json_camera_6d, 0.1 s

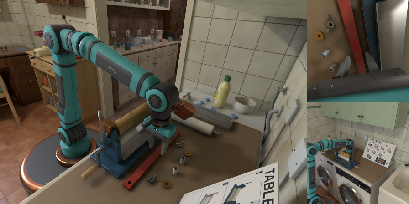R 15 177 618, -7 87 49, -82 -33 47, 45. Base. Camera 510, 7 -87 -49
{"arm": {"position": [0.015, 0.177, 0.618], "rotation": [-0.575, 0.370, -0.730, -0.815, -0.332, 0.474], "gripper": 0.045}, "base": [0.000, 0.000, 0.000]}

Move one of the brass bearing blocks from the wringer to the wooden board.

{"arm": {"position": [0.005, 0.120, 0.578], "rotation": [-0.575, 0.369, -0.730, -0.816, -0.327, 0.477], "gripper": 0.048}, "base": [0.000, 0.000, 0.000]}
